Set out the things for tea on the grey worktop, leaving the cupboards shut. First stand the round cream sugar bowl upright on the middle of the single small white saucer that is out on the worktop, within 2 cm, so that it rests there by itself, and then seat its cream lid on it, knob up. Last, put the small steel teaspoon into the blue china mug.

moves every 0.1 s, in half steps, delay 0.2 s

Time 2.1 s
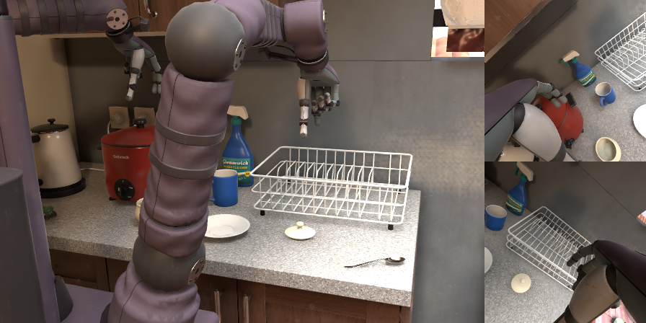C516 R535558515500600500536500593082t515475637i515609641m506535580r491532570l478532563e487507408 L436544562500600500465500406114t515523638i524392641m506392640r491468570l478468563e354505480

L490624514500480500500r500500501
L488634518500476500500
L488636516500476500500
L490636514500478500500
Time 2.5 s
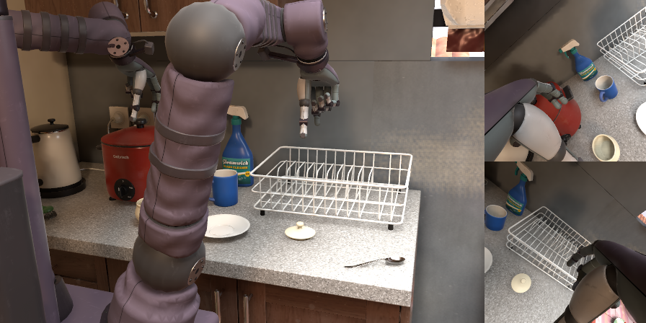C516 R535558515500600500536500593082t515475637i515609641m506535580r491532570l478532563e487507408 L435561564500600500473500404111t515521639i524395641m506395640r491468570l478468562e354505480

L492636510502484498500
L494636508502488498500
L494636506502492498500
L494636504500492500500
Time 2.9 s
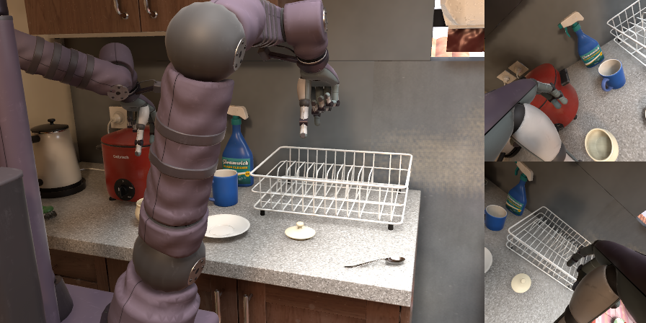C516 R535558515500600500536500593082t515475637i515609641m506535580r491532570l478532563e487507408 L433584567500600500484500401112t515521639i524395641m506395640r491468570l478468562e358505484

L496620502500494500500
L496598500500494500500
L496564500
L498534498500498498500
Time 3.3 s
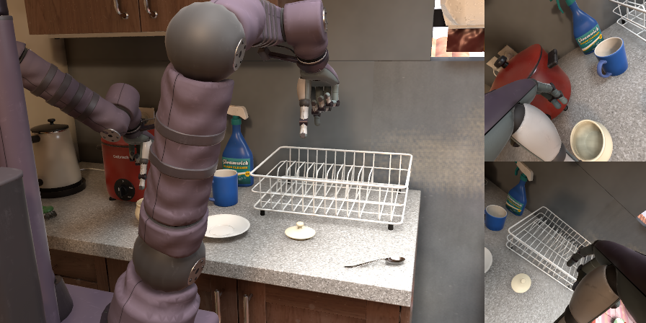C516 R535558516500600500536500593082t515475637i515609641m506535580r491532570l478532563e487507408 L433606568499600500489500401112t515521639i524395641m506395640r491468570l478468562e364506492

hold
hold
hold
hold
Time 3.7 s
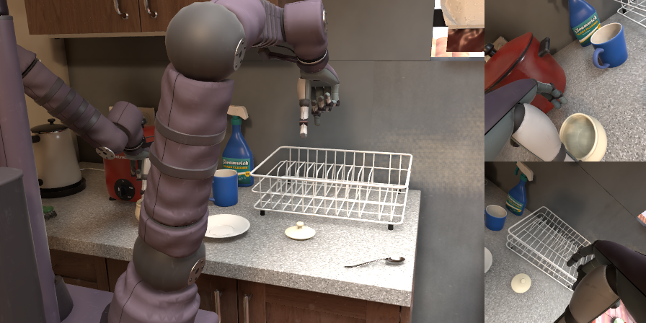C516 R535558516500600500536500593082t515475637i515609641m506535580r491532570l478532563e487507408 L433612568500600500490500401112t515521639i524395641m506395640r491468570l478468562e365507494

hold
L496496500
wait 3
L498500498
L498514498
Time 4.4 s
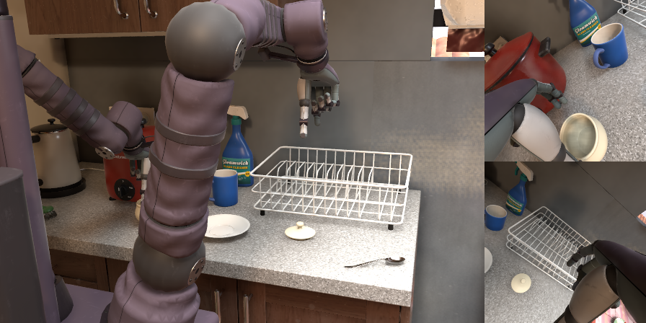C516 R535558516500600500536500593082t515475637i515609641m506535580r491532570l478532563e487507408 L432612568500600500490500401112t515521639i524395641m506395640r491468570l478468562e365507493

L498530498
L498546498
L498552498
L500552498
L500544498
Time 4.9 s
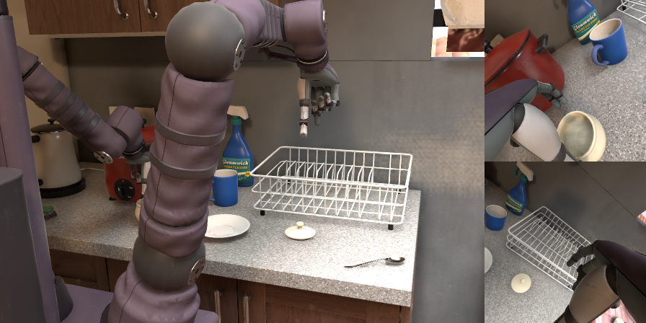C516 R535558516500600500536500593082t515475637i515609641m506535580r491532570l478532563e487507408 L432617568500600500490500401112t515521639i524395641m506395640r491468570l478468562e367508497

L498530498
hold
hold
hold
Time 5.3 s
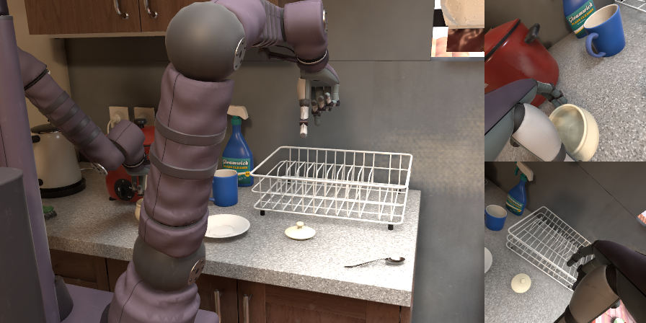C516 R535558516500600500536500593082t515475637i515609641m506535580r491532570l478532563e487507408 L432624568500600500490500401112t515521639i524395641m506395640r491468570l478468562e369509500

hold
Lt500493501i500505500m500505500
hold
Lt500494500i500505500m500505500
Lt500495500i500505500m500505500
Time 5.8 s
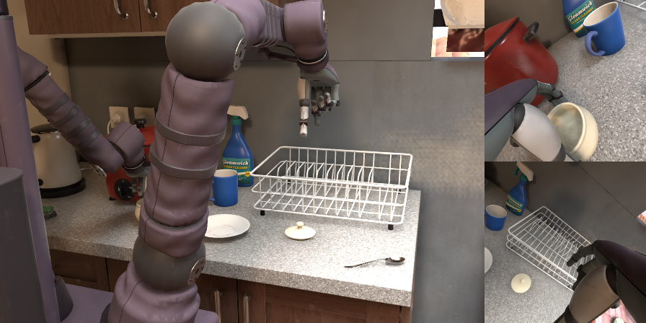C516 R535558516500600500536500593082t515475637i515609641m506535580r491532570l478532563e487507408 L432625568500600500490500401101t515515640i524399641m506399640r491468570l478468562e369509500

Lt500495500i500505500m500505500
Lt500495500i500505500m500505500
Lt500496500i500505500m501505500
Lt500495500i500505500m501505500
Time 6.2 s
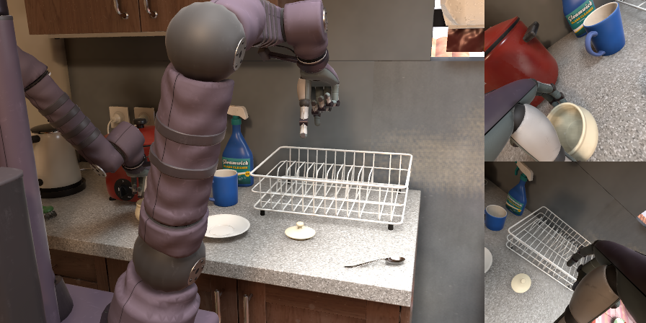C516 R535558516500600500536500593082t515475637i515609641m506535580r491532570l478532563e487507408 L432625568500600500490500401089t515509640i524405641m506405640r491468570l478468562e369509500

Lt500501500i500505500m500505500
Lt500499500i500501500m500501500
Lt500493501i500503500m500503500r500500498l500500499
Lt500485501i500505500m500505499r500500496l500500497
Lt500482501i499507500m500507499
Li499508500m500508499r500500496l500499497
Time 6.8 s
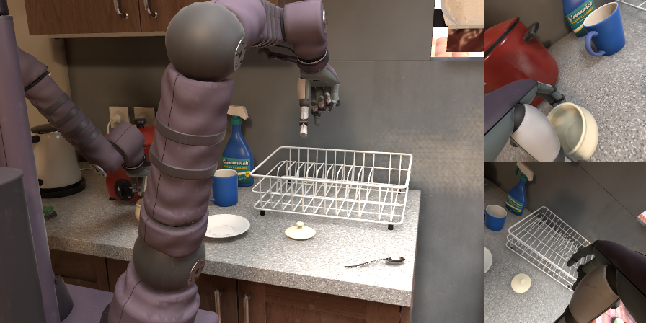C516 R535558516500600500536500593082t515475637i515609641m506535580r491532570l478532563e487507408 L432625568500600500490500401083t515507640i524409641m506408641r491468569l478468562e369509500

L500486498t501483501i499509500m500509499r500499496l500499497
L500464498l500499497
L512444494r500499497l500499497
L530432486r500499497l500499497
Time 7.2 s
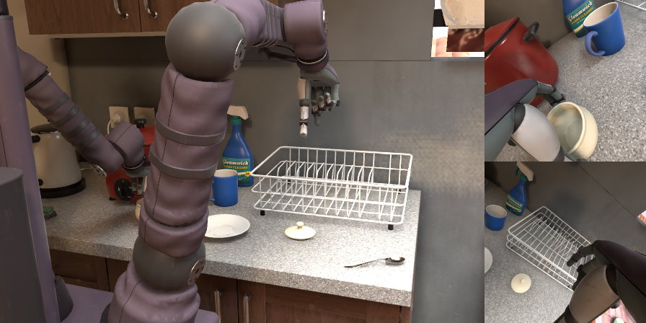C516 R535558516500600500536500593082t515475637i515609641m506535580r491532570l478532563e487507408 L432624568500600500490500401081t515505640i524409641m506409640r491468564l478467558e369509500

L558442474
L588464464r500499497l500499498
L606488454
L616500452
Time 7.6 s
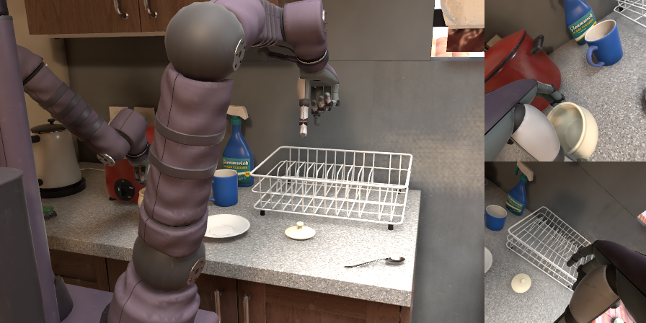C516 R535558515500600500536500593082t515475637i515609641m506535580r491532570l478532563e487507408 L437615567500600500490500401081t515505640i524409641m506409640r491466561l478466554e368507496

L618504450r500498499l499499499
L618506450
L616506450
L614506452
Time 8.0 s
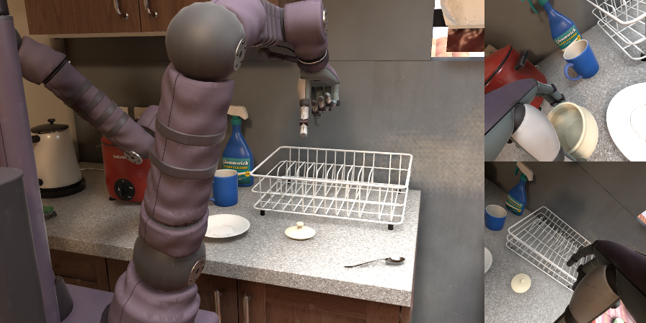C516 R535558516500600500536500593082t515475637i515609641m506535580r491532570l478532563e487507408 L458614559500600500490500401081t515505640i524409641m506409640r491464558l477465552e383509499

L602504458
L582504464
L554502476
L526500486
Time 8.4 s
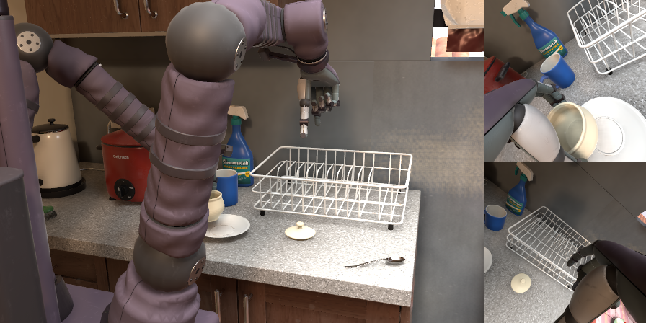C516 R535558515500600500536500593082t515475637i515609641m506535580r491532570l478532563e487507408 L476616552500600500490500401081t515505640i524409641m506409640r491464558l477465552e396512501

hold
hold
hold
L496516502
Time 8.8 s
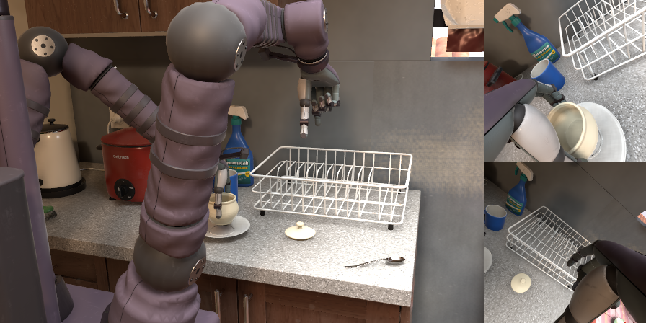C516 R535558515500600500536500593082t515475637i515609641m506535580r491532570l478532563e487507408 L482616549500600500490500401081t515505640i524409641m506409640r491464558l477465552e399513501

L494532502
L494542502
L494536500
hold
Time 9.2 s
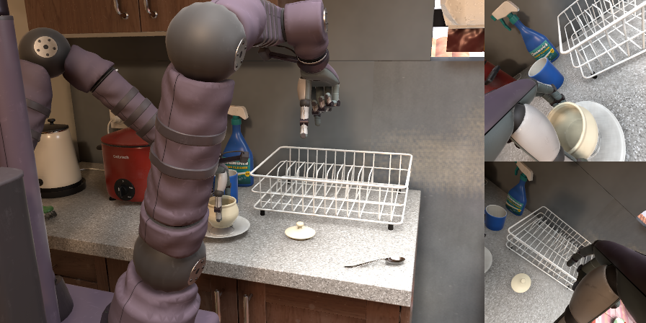C516 R535558515500600500536500593082t515475637i515609641m506535580r491532570l478532563e487507408 L481620550500600500490500401081t515505640i524409641m506409640r491464558l477465552e401514502

L496508498
hold
hold
L498502500t500488501i499507500m500506500
Lt500496500i500502500m500502500
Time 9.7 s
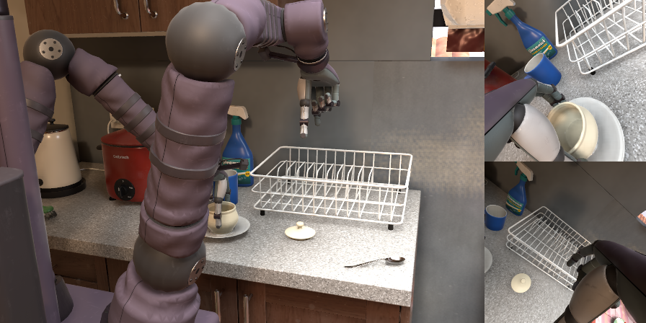C516 R535558515500600500536500593082t515475637i515609641m506535580r491532570l478532563e487507408 L481623550500600500490500401081t515505640i524409641m506409640r491464558l477465552e402514503

Lt500501500i500499500m500499500
Lt500503500i500497500m500497500
Lt500504500i500495500m500495500
Lt500511500i500489500m500489500r500502505l501502504
Lt500509500i500492500m500492500r500502506l501502505
Lr500502507l501502506
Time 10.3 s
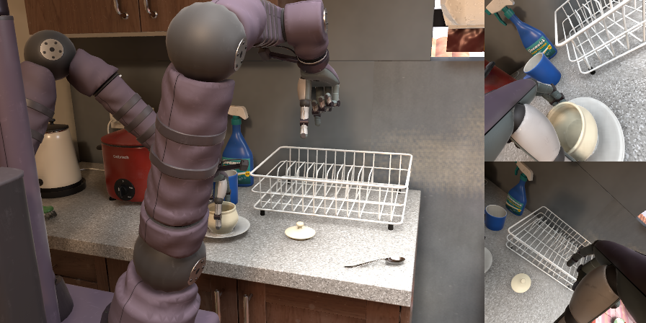C516 R535558516500600500536500593082t515475637i515609641m506535580r491532570l478532563e487507408 L481624550500600500490500401097t515513640i524402641m506402641r491464559l477465553e402515503

Lr500502506l500501506
Lr500502506l500501505
Ll500501503
hold
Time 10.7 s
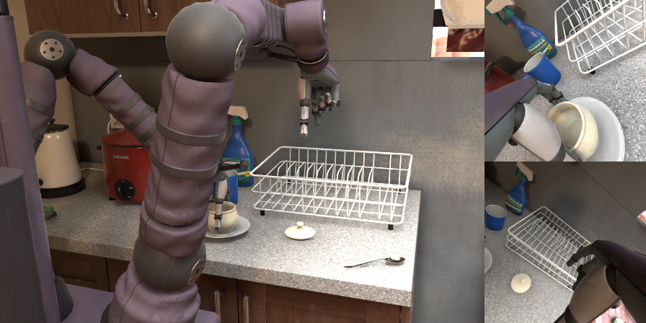C516 R535558515500600500536500593082t515475637i515609641m506535580r491532570l478532563e487507408 L481624550500600500490500401106t515518640i524398641m506398641r491468568l478468561e402515503

hold
R496524510500508500500t500510502i500488500 L498472498
R496554520500518500500t500511502 L498446498
R494590534500528500500t500515502i500489500 L496414498
R492610542500534498500i500488500 L488400500
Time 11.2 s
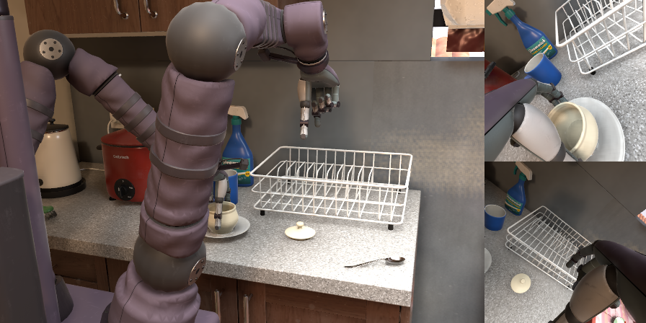C516 R535562517500600500539500592070t515482639i515599641m506535580r491532570l478532563e487506409 L481620550500600500490500401106t515518640i524398641m506398641r491468570l478468562e401514502

R492618546500540498500i500488499 L464400502
R492618546502544498500i500488494 L436410506
R492618546502548500500t500505498i500488486 L404426510
R490622546502548500500t500507496i500488484 L384438512
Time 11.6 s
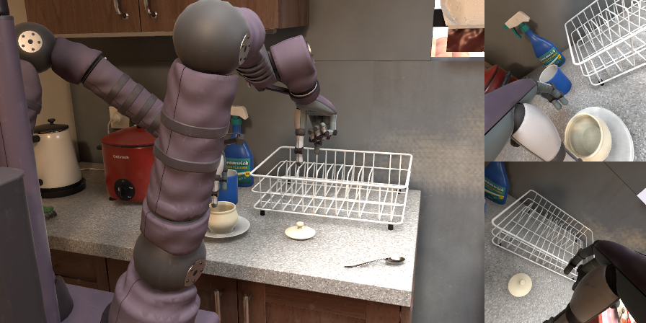C516 R535581524500600499558501581052t515493640i515584638m506535580r491532570l478532563e489505416 L477605550500600500490500401106t515518640i524398641m506398641r491468570l478468562e391509498

R490620546502548500500t500510491i500489489 L374446514
R492618546502548498500t500511485i500496496 L370450514500500502500
R494618548502546498500t499511486i500496500 L370450514
R494618548502542498500t499509494i500499500 L370450512
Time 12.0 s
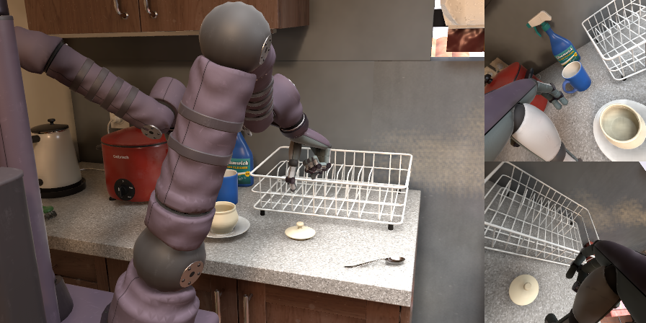C516 R533601532499600499578501562032t516506631i515570622m506535580r491532570l478532563e499507430 L458595552501600500490500401106t515518640i524398641m506398641r491468570l478468562e372505491

R494604542504534498500t500503502i501493498m500500499r500501499l500500499 L370450514
R496582532502528498500t500501499i500499500m500500501r501500500 L368450514
R496550518t500501497m500500501 L368450514
R496524508502510500500t500499496 L370450512
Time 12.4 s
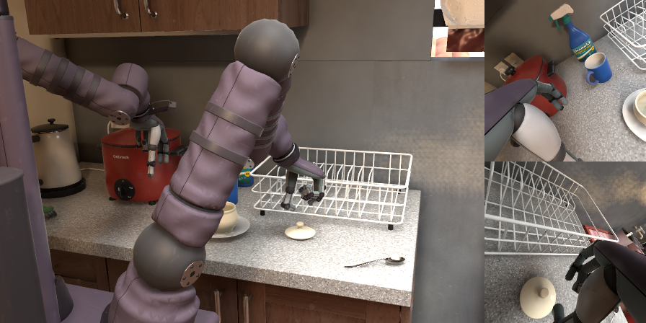C516 R533619539500600499590500544022t515513625i516565622m506535579r491532570l478532562e509514446 L436587555500600500490500401106t515518640i524398641m506398641r491468570l478468562e355505480

Rt500502498l500500501 L372450512
Rt501503500r499500500 L376452512
R500498498t501503500 L394458510
Rt500501500 L418468508
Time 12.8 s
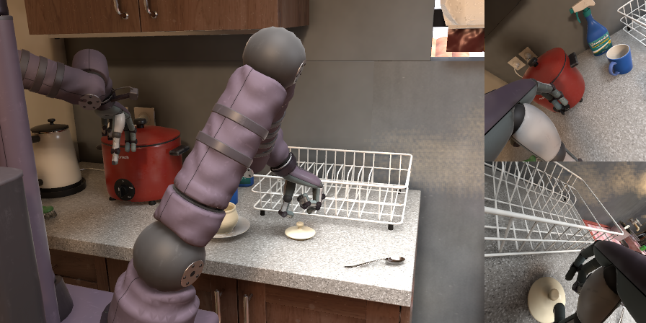C516 R532622540500600500591500540021t515515621i515567623m506535580r492532570l478532563e511516449 L415579557500600500490500401106t515518640i524398641m506398641r491468570l478468562e341508469

L450480504
hold
hold
hold
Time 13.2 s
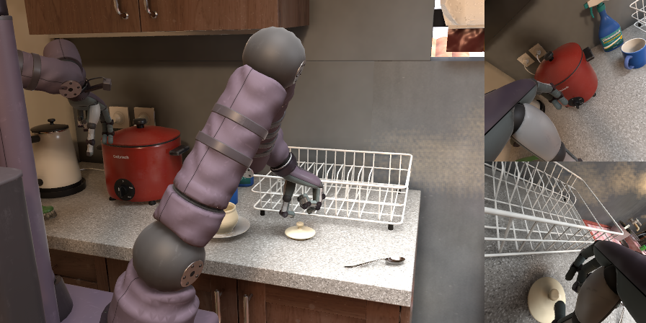C516 R532622540500600500591500540020t515516621i515567623m506535580r491532570l478532563e511516449 L404575558500600500490500401106t515518640i524398641m506398641r491468570l478468562e335511464

hold
hold
hold
R498496496 L500500496
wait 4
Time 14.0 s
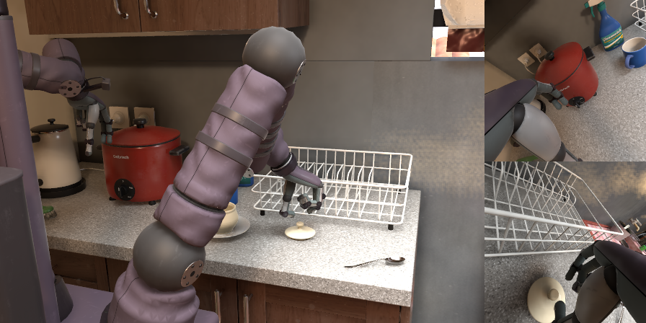C516 R532622540500600500591500540020t515516621i515567623m506535580r491532570l478532563e511515449 L404575558500600500490500401106t515518640i524398641m506398641r491468570l478468562e336511464

R498518498
R498536498
R498550498
R498548500
R498532500
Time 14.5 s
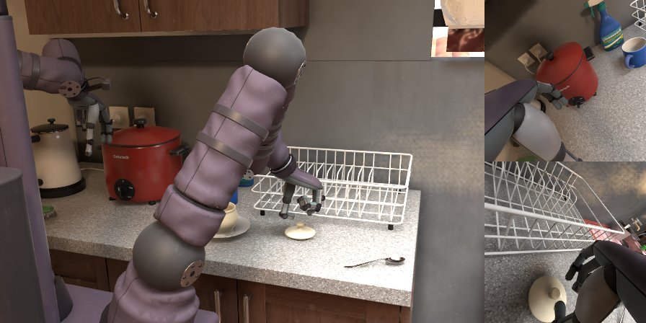C516 R532625540500600500591500540020t515516621i515567623m506535580r491532570l478532563e512517451 L404575558500600500490500401106t515518640i524398641m506398641r491468570l478468562e336511464

R498516498500500500500
hold
hold
hold
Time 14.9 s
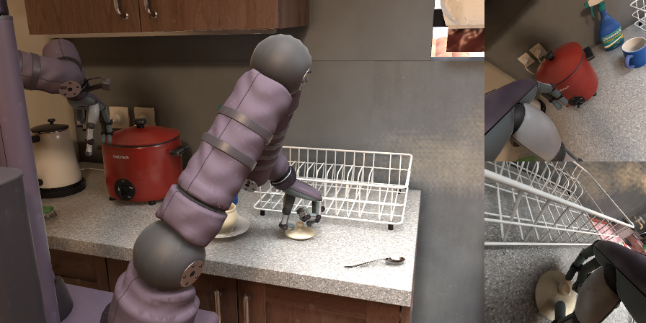C516 R532631540500600500591500541020t515516621i515567623m506535580r491532570l478532563e514519453 L404575558500600500490500401106t515518640i524398641m506398641r491468570l478468562e336511464

hold
Rt501504500i501495500 L500498498
hold
Rt500503500i500495500
Ri500495500
Rt500502500i500495500
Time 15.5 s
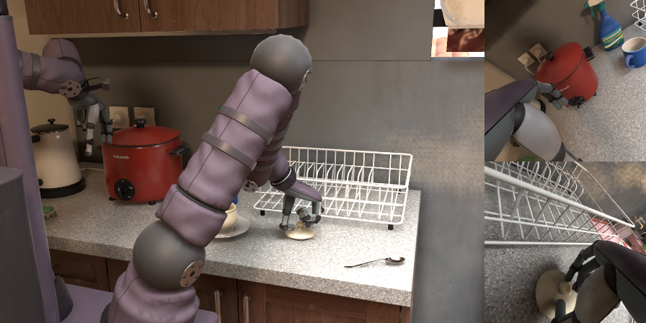C516 R532631540500600500591500541014t516520621i516563623m506535580r491532570l478532563e514519453 L404575558500600500490500401106t515518640i524398641m506398641r491468570l478468562e336511464

Rt501503500i501495500
Rt501504500i501495500
Rt501504500i501494500
Rt500504500i500494500
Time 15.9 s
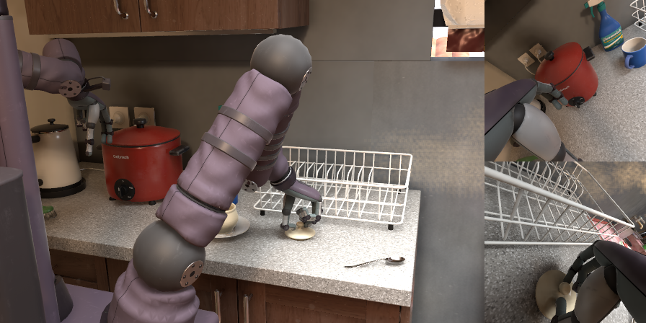C516 R532631540500600500591500541009t516522622i516558623m506535580r491532570l478532563e514519453 L404575558500600500490500401106t515518640i524398641m506398641r491468570l478468562e336511464

Rt499500499i500498498
Rt500504498i501495496m500500497r500501497l500500497
Rt501508497i502492494m500500496r500500496
R500484498i502491495m500500496r500500496l500500497
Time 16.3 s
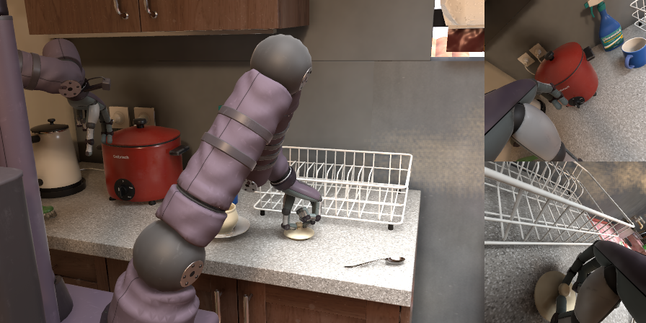C516 R532631540500600500591500541006t516524621i517555623m507535579r491532569l478532562e514519453 L404575558500600500490500401106t515518640i524398641m506398641r491468570l478468562e336511464

R500460498t501508498i502489495m500500496r500501496l500501497
R494432500t500508498m500500496r500501496l500501497
R482410502m500500496r500501497l500501497
R458408506t500508497m500500496r500501497l500501497
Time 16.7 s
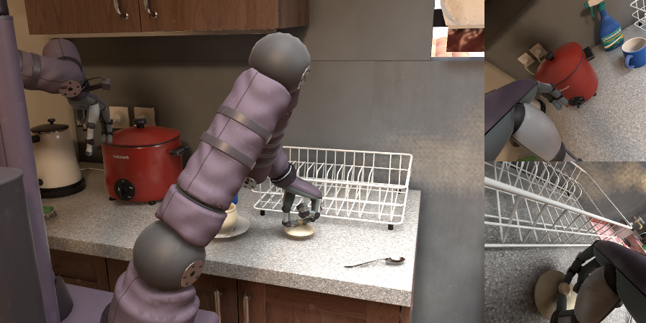C516 R532626540500600500591500540004t517526622i517555623m507535573r491533564l478533558e512517451 L404575558500600500490500401106t515518640i524398641m506398641r491468570l478468562e336511464

R428418512
R400436516m500501496r500501497l500501497
R382452520
R372464522r500501498l500501498
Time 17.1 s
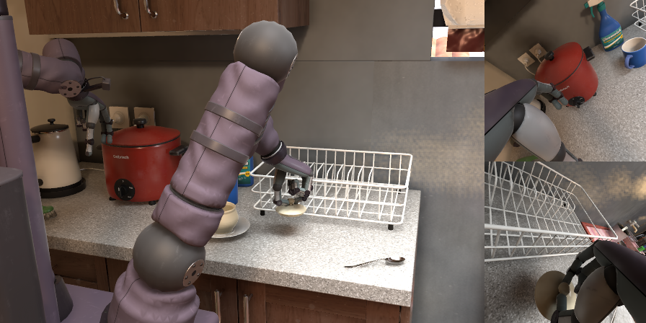C516 R525614542500600500591500541004t516526622i517555623m507535569r491534561l478534555e507513447 L404575558500600500490500401106t515518640i524398641m506398641r491468570l478468562e336511464

R368474522m500502498r500502498l499501499
R366484522
R368494522e488512558
R382506518
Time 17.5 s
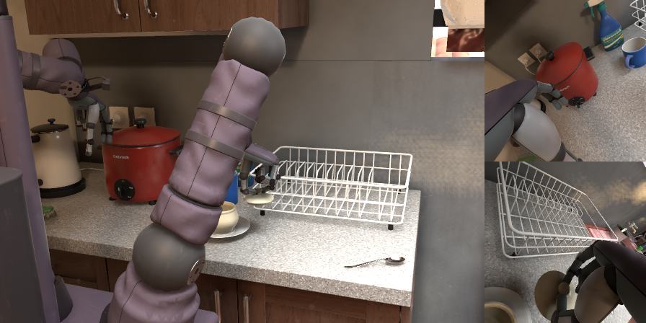C516 R501608546500600500591500540005t516526622i517555623m507538566r491536557l477535552e502512452 L404575558500600500490500401106t515518640i524398641m506398641r491468570l478468562e336511464

R404514514
R436514510
R464508504
R486502500
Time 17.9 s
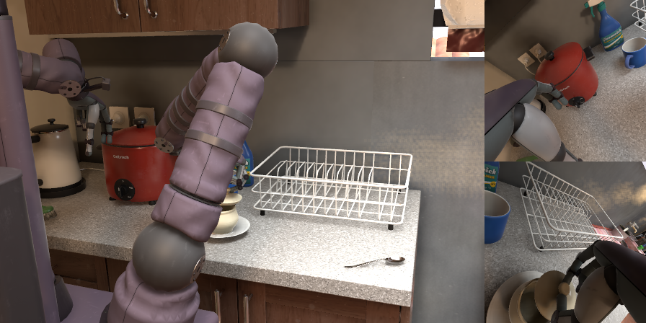C516 R484609549500600500591500540005t516527622i517555623m507538565r491537557l477535552e500514461 L404575558500600500490500401106t515518640i524398641m506398641r491468570l478468562e336511464

hold
hold
R502512500
R502526502
R502532500
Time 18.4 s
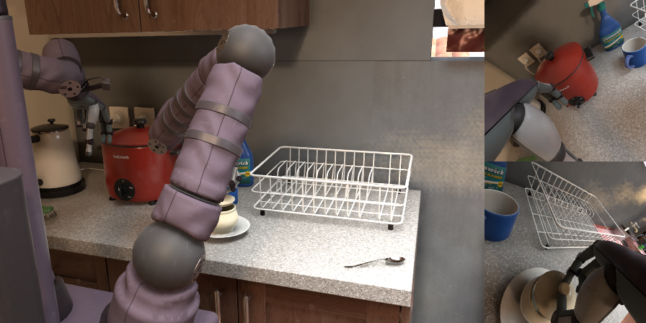C516 R482610549500600500591500541005t516527622i517555623m507538565r491537557l477535552e500515462 L404575558500600500490500401106t515518640i524398641m506398641r491468570l478468562e336511464

R502526500
hold
R500504498
hold
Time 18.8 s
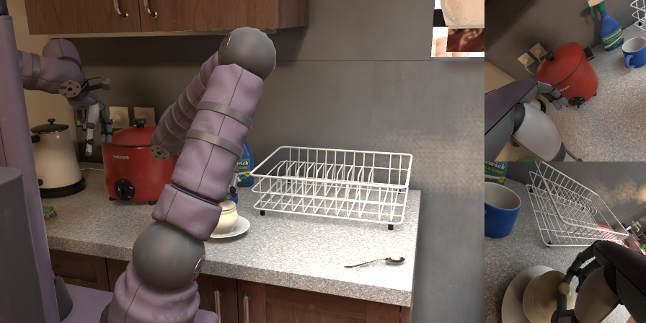C516 R482615549500600500591500541005t516527622i517555623m507538565r491537557l477535552e501516465 L404575558500600500490500401106t515518640i524398641m506398641r491468570l478468562e336511464

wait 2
Rt500506498i501492496
Rt500502499i500497499
Rt500499500i500501500
Rt499496501i500503500
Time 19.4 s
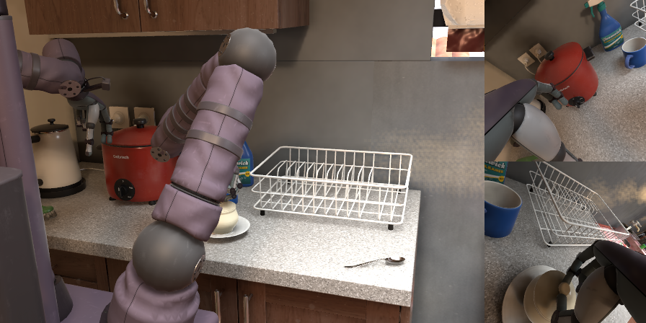C516 R482615549500600500591500541005t516527622i517555623m507538565r491537557l477535552e501516465 L404575558500600500490500401106t515518640i524398641m506398641r491468570l478468562e336511464

Rt499494500i500504499
Rt499493501i499507499m500498506r500498505l501498504
Rt500498499i499505499m500497509r501496508l501497507
Rt500501499i499502500m500497509r501496508l501497507
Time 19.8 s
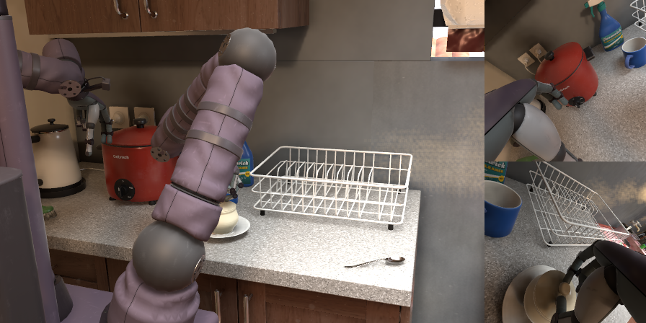C516 R482615549500600500591500541011t516523622i517559623m507538565r491537557l477535552e501516465 L404575558500600500490500401106t515518640i524398641m506398641r491468570l478468562e336511464

Ri500499500m500500507r500499507l500499505
Ri500499500m500500505r500500505l500500503
Rl500500502
Rm500500502
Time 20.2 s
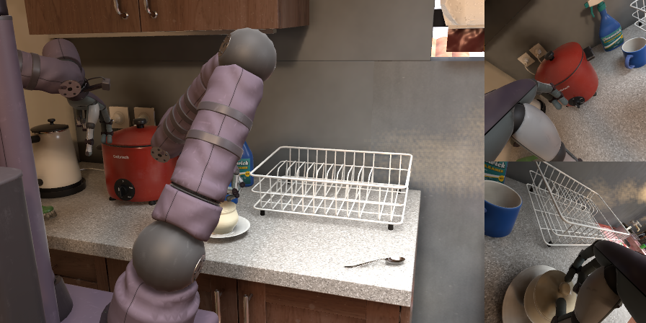C516 R482615549500600500591500541013t515521621i516563623m507534576r492532567l478532560e501516465 L404575558500600500490500401106t515518640i524398641m506398641r491468570l478468562e336511464

Rl500500501
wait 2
R500472498t500501500i500499500
R504446496t501504499i501496498m500500498r500500498l500500498
R514418488t500501500i500498499m500501500r499500500l500500499
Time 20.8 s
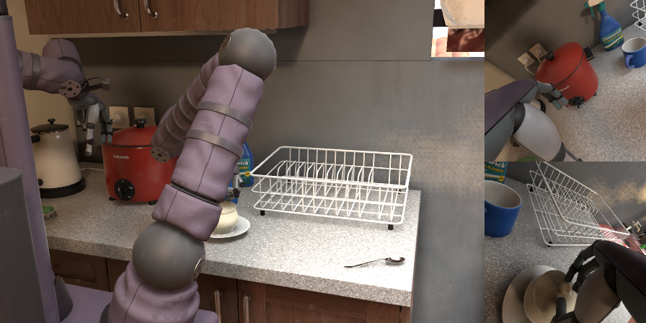C516 R482615549500600500591500541012t515521621i516562623m507535580r492532570l478532563e501516465 L404575558500600500490500401106t515518640i524398641m506398641r491468570l478468562e336511464

R526412478500502500500t500504499i500496498m500500498r500500498l500500498
R532432472500514500500t500500501i500500501m500500501r500500501l500500501
R534458472502530498500t500503499i500496499m500500499r500500499l500500499
R540480468502542498500t500500501i500500501m500500501r500500501l500500501
